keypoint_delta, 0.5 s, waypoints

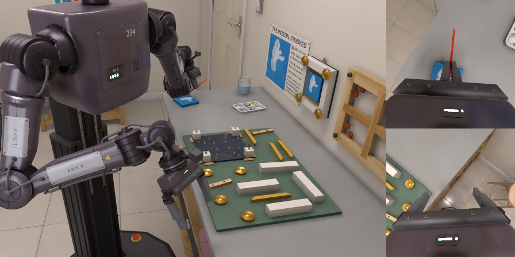R 13 580 649, 41 87 -28, -56 0 -83, 110. L 17 643 1669, 30 92 26, 66 0 -75, 4. Base. Camera 725, 0 47 88, 100 -1 0

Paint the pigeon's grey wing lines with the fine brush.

R500500500 L526513545503500496498500503 B500500500
